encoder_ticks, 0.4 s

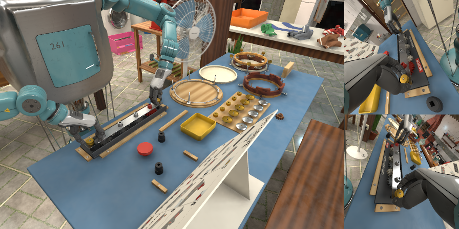R joints 36 53 -64 127 45 -54 7, 339 -123 54, 0 -1 -100, 50 87 0, 27, tips 16 26 124, 24 68 125, 7 68 125. L joints 35 67 -59 120 76 -45 -30, 344 218 54, -1 1 -100, -32 95 1, 27, tips 15 -25 124, 24 -67 125, 7 -68 125. Torso joints 356. Base. Camera 883 -347 560, -50 62 -60, 77 63 1
2454,2648,1324,3494,2558,1437,2131,27,16,26,124,24,68,125,7,68,125,2445,2816,1377,3415,2918,1535,1708,27,15,-25,124,24,-67,125,7,-68,125,356,0,0,2048

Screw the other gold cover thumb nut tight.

2624,2599,1232,3320,3013,1379,1489,28,16,26,124,24,68,126,6,68,125,2203,2774,1548,3560,2377,1440,2426,27,16,-25,124,24,-67,125,7,-68,125,357,0,0,2048
